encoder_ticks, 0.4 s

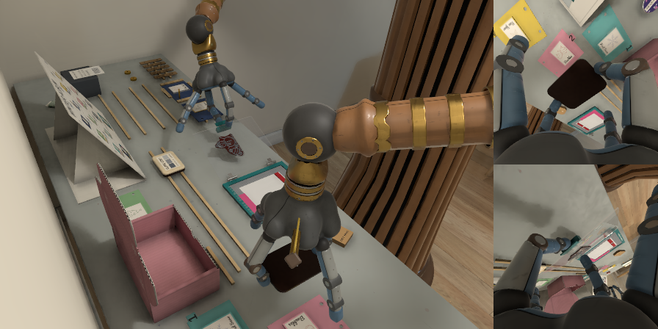R joints 79 70 -123 109 87 -50 -64, 494 -266 92, -1 51 -86, -2 86 51, 34, tips 0 -27 179, 146 0 158, 0 27 179, -146 0 157. L joints 54 78 -108 96 75 -73 -133, 673 320 169, 0 0 -100, 100 3 0, 99, tips 0 59 178, 116 0 177, 0 -60 179, -116 0 177. Torso joints 511. Base. Camera 988 648 744, -42 -66 -62, -86 52 3
2945,2840,645,3288,3039,1474,1316,34,0,-27,179,146,0,158,0,27,179,-146,0,157,2667,2934,816,3136,2907,1213,537,99,0,59,178,116,0,177,0,-60,179,-116,0,177,511,0,0,2048

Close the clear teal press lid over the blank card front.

2839,2917,699,3443,2889,1389,1635,33,0,-26,178,146,0,158,0,27,179,-146,0,157,2667,2934,816,3136,2907,1213,537,85,0,38,173,116,0,177,0,-28,169,-116,0,177,511,0,0,2048
